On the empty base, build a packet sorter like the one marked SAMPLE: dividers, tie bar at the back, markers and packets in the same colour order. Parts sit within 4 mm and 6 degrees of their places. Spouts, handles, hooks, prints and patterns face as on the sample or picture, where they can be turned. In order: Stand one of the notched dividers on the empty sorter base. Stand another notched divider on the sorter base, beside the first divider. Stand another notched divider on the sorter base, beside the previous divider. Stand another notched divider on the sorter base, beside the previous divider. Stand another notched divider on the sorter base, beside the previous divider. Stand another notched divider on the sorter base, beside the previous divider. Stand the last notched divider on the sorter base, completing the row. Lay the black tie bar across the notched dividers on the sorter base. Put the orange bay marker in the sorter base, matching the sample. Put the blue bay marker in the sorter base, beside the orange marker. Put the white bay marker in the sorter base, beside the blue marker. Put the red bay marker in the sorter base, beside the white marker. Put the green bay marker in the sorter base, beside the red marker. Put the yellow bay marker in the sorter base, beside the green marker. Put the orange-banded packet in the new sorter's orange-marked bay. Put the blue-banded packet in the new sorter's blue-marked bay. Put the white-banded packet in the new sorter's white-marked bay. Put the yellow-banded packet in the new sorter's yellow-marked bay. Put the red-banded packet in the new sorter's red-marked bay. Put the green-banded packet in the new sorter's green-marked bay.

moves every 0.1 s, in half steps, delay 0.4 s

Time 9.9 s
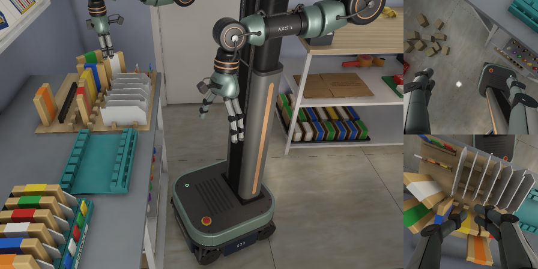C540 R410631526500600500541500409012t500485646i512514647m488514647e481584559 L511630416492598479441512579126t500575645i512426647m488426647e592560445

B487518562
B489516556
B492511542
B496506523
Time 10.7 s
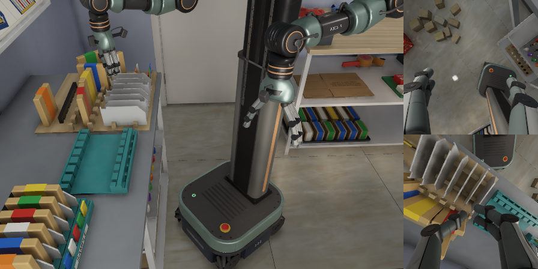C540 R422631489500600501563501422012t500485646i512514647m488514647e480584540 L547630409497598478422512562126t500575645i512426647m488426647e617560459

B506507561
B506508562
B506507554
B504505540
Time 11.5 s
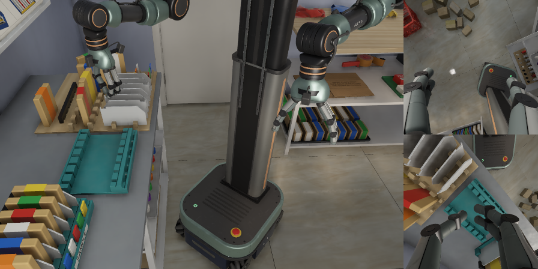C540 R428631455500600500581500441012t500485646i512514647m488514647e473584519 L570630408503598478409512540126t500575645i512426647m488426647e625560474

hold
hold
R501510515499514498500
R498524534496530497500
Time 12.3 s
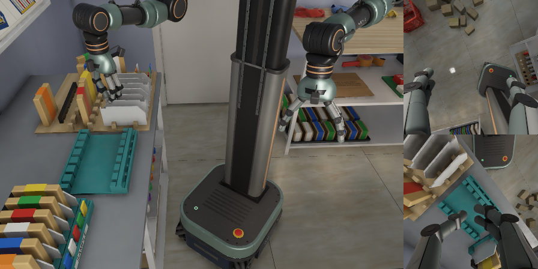C540 R428634457501600499575499434012t500485646i512514647m488514647e471584523 L570630409504598478409512539126t500575645i512426647m488426647e625560475

R497558579490572498500
R499554569490564498500
R502548550495544498500
R500538524497524499500
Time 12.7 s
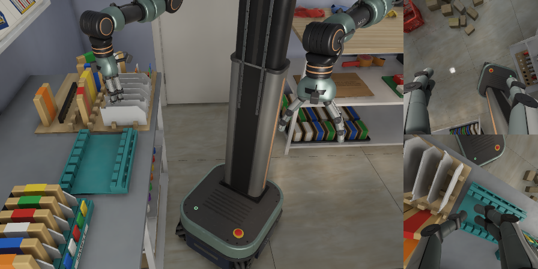C540 R427643470503600495544494410012t500485646i512514647m488514647e467579543 L570630409504598478409512539126t500575645i512426647m488426647e625560475

R500522509
hold
hold
hold
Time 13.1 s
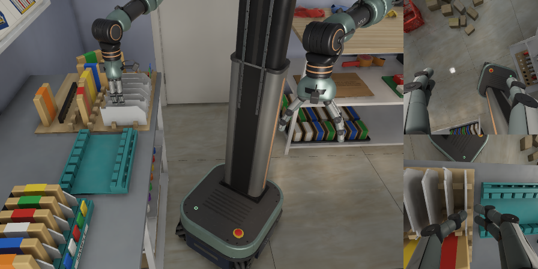C540 R427655483501599489505489401012t500485646i512514647m488514647e467574553 L570629409504597478409512539126t500575645i512426647m488426647e625560475

hold
hold
R501510497
R501522497
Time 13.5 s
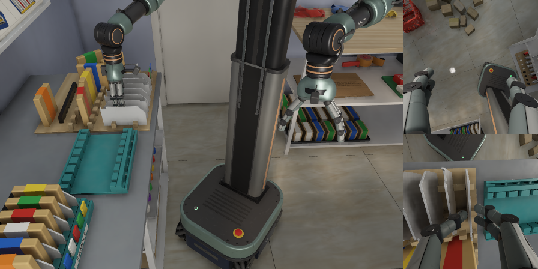C540 R427656483501599489504489401012t500485646i512514647m488514647e467574553 L570630409504598478409512539126t500575645i512426647m488426647e625560475

R502526499
R500522500501500502500
R500514500
hold
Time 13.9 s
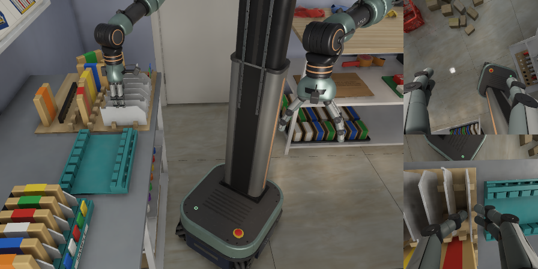C540 R427658483501599489504489401012t500485646i512514647m488514647e468575552 L570630409504598478409512539126t500575645i512426647m488426647e625560475

hold
Rt500505500i500496500m500496500
Rt500506500i500495500m500495500
Rt500506500i500495500m500495500
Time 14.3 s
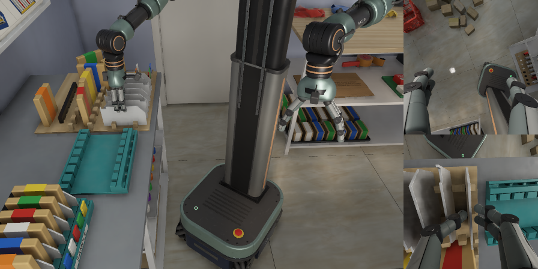C540 R427662483500599489504489401012t500485646i512514647m488514647e469576551 L570630409504598478409512539126t500575645i512426647m488426647e625560475

Rt500506500i500495500m500495500
Rt500501500i500494500m500494500
Rt500505497i500496498m500496498
Rt500510494i500493496m500493496
R500500500t500515492i500492495m500492495
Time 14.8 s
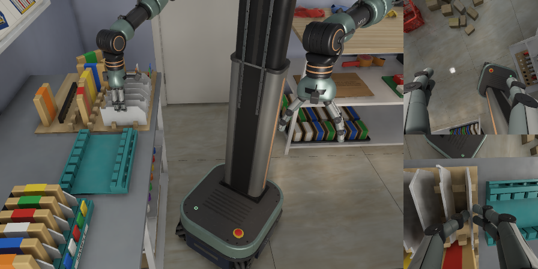C540 R427662483500599489504489401002t500490646i512510647m488510647e469576551 L570630409504598478409512539126t500575645i512426647m488426647e625560475

Ri500491496
Rt500513494m500491496
hold
hold
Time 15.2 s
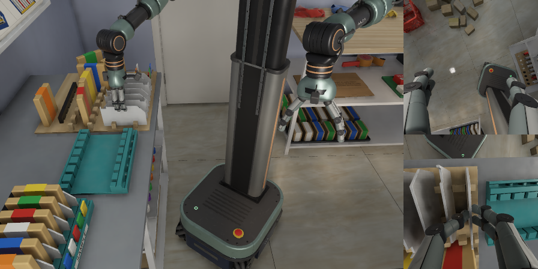C540 R427662483500599489504489401000t500491645i512508647m488508647e469576551 L570630409504598478409512539126t500575645i512426647m488426647e625560475

R500498500
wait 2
R500474500
R500450496
R496436478
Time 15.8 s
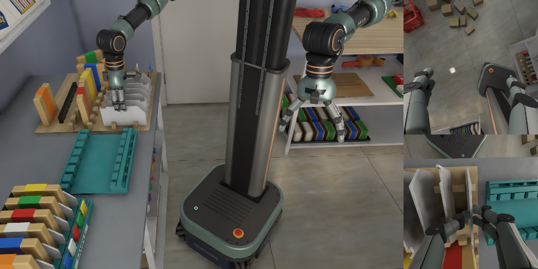C540 R427662483500599489504489401000t500492645i512508646m488508646e469576551 L570630409504598478409512539126t500575645i512426647m488426647e625560475

R493434452
R488440424
R486448400501500502500
R485464388
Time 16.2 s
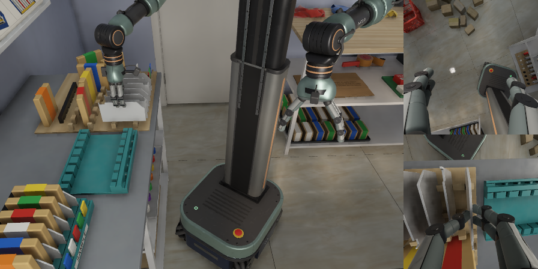C540 R427653481500599489504489401000t500492645i512508646m488508646e467575553 L570629409504598478409512539126t500575645i512426647m488426647e625560475

R484476386499500503500
R483484384499500503500
R485492388
R484498386499500503500
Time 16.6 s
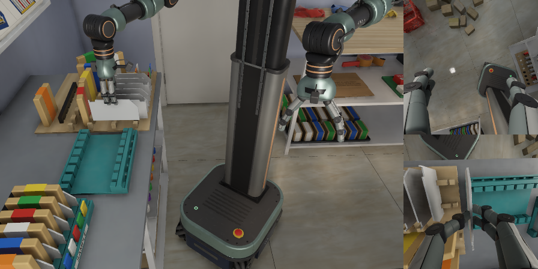C540 R423643460499599489504489401000t500492645i512508647m488508646e468581536 L570630409504598478409512539126t500575645i512426647m488426647e625560475

R484502386
R483508389499500503500
R482512387500500504500
R483522395
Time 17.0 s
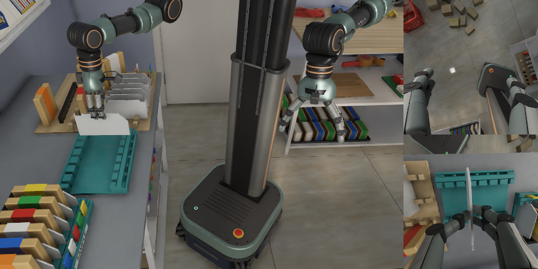C540 R420642436497599489505489401000t500492645i512508647m488508646e468583510 L570630409504598478409512539126t500575645i512426647m488426647e625560475

R487528407499500503500t500512495i500490496
R492534435
R496532469
R498522492
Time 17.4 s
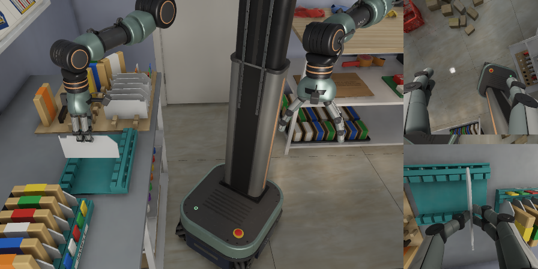C540 R416645416496599489505490401000t500492645i512508647m488508646e463578487 L570630409504598478409512539126t500575645i512426647m488426647e625560475

hold
R502498504498500501500
hold
hold
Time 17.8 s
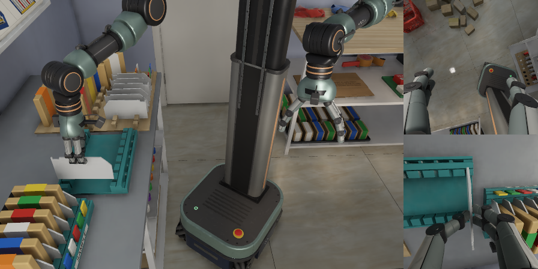C540 R415651406495599489505490401000t500492645i512508647m488508646e459572477 L570630409504598478409512539126t500575645i512426647m488426647e625560475

R502508504
R503516507
R503522507
R503520505
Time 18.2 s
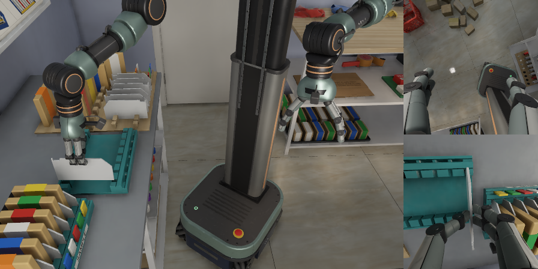C540 R415651406495599489505489401000t500492645i512508647m488508646e459572478 L570630409504598478409512539126t500575645i512426647m488426647e625560475

R501522502499500498500
R498524501499500494500
R493524499501500493500
R493520499501500493500
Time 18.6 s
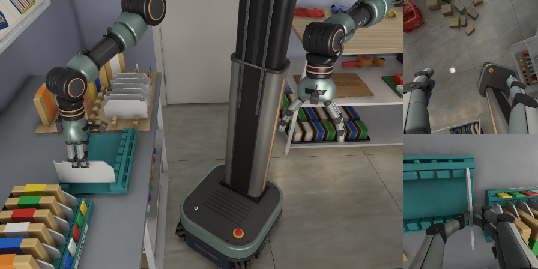C540 R416656407495599489505489401000t500492645i512508647m488508646e459572477 L570630409504598478409512539126t500575645i512426647m488426647e625560475

R496512500
R499502503499500498500
hold
hold
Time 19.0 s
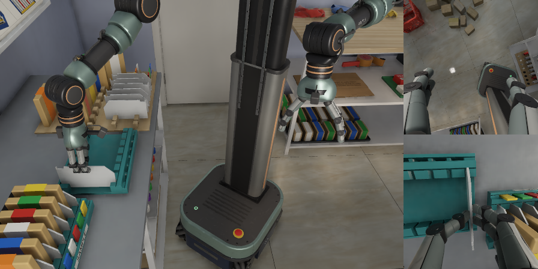C540 R415661406500599489504489401000t500492645i512508647m488508646e453567473 L570630409504598478409512539126t500575645i512426647m488426647e625560475

hold
hold
R501500502
R502500504
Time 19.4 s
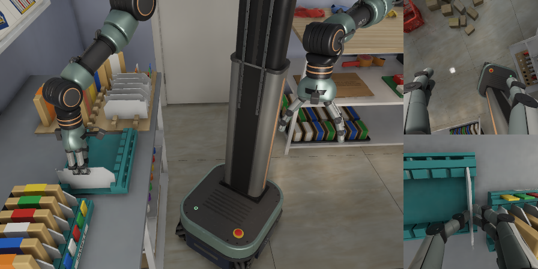C540 R415661407500599489504489401000t500492645i512508647m488508646e453567473 L570630409504598478409512539126t500575645i512426647m488426647e625560475

hold
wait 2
Rt500506497i500495497m500495498
Rt500499500i500499500m500499500
Rt500498500i500501500m500502500
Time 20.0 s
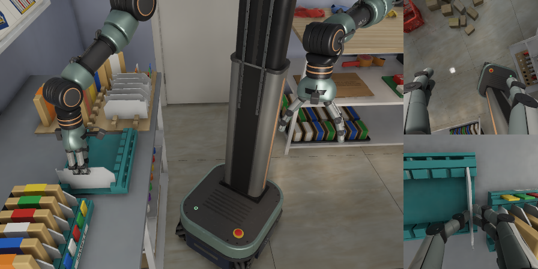C540 R415661407500599489504489401000t500492645i512508646m488508646e453567473 L570630409504598478409512539126t500575645i512426647m488426647e625560475

Rt500498500i500503500m500503500
Rt500497500i500504500m500504500
Rt500495500i500505500m500505500
Ri500503500m500503500
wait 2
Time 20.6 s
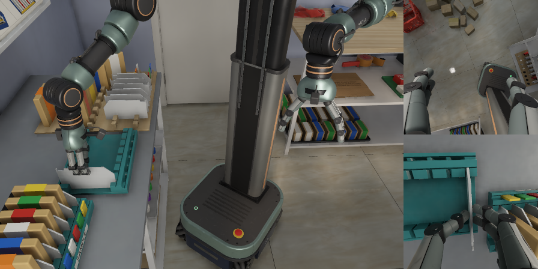C540 R415662407500599489504489401005t500489646i512511647m488511646e453567473 L570630409504598478409512539126t500575645i512426647m488426647e625560475

hold
hold
hold
R501478502
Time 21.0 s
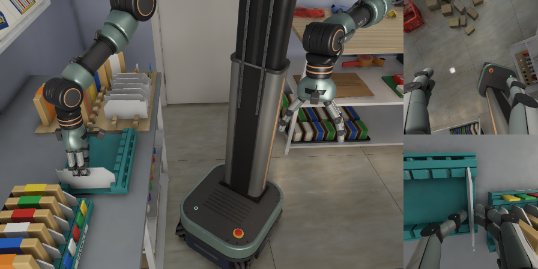C540 R415662407500599489504489401012t500485646i512514647m488514646e453567473 L570630409504598478409512539126t500575645i512426647m488426647e625560475

R502458508
R504448527
R508448549
R509452571
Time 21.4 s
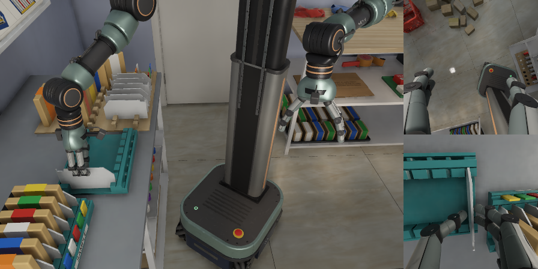C540 R415659407500599489504489401012t500485646i512514647m488514646e453568474 L570630409504598478409512539126t500575645i512426647m488426647e625560475

R511458588
R515466601
R515474610
R517482611
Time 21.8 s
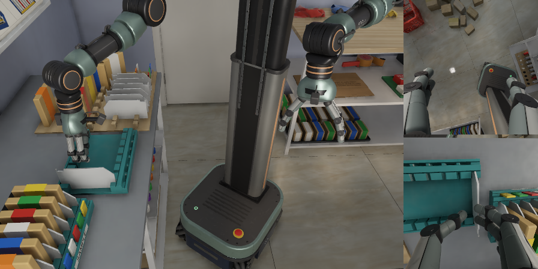C540 R416650415500599489504489401012t500485646i512514647m488514646e460576486 L570630409504598478409512539126t500575645i512426647m488426647e625560475

R516488614
R517494611499502498500
R516498610
R515504610
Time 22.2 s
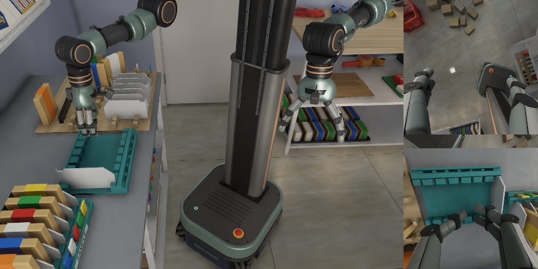C540 R419644436500599489504489401012t500485646i512514647m488514646e466583507 L570630409504598478409512539126t500575645i512426647m488426647e625560475

R515508610
R516516608
R516522608
R516530603
